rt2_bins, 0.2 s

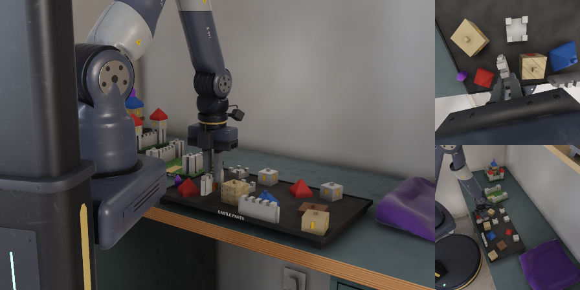R 335 -155 818, 1 0 -100, -26 -97 0, 13. Base. Camera -829 -439 1202, 94 22 -25, 23 -97 1

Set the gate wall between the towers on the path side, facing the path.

0 136 134 153 128 128 142 255 128 128 128
